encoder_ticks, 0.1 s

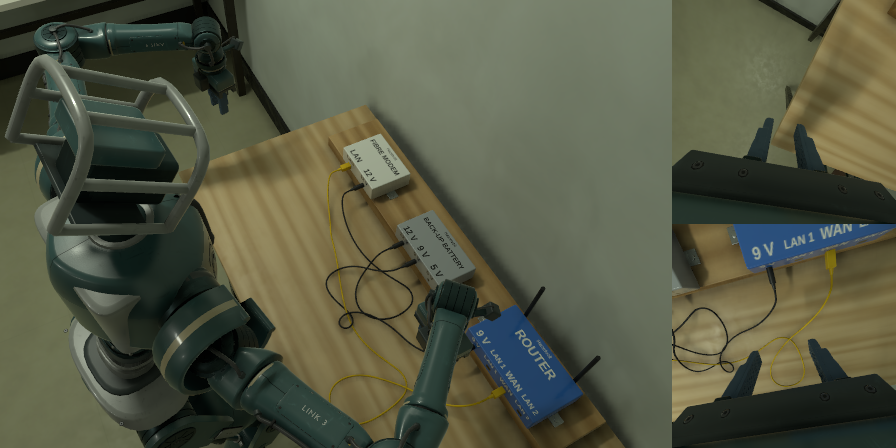R joints 114 79 -117 112 -87 85 -137, 390 -391 953, 0 0 -100, -20 -98 0, 66. L joints 108 75 -110 104 -87 86 -152, 418 402 959, 0 0 -100, 1 -100 0, 30. Torso joints 390. Base. Camera -56 -603 2033, 37 42 -83, 78 -63 3
3342,2948,716,3319,1055,3010,490,66,3272,2906,795,3233,1063,3024,320,30,390,0,0,2048

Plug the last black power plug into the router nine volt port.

done
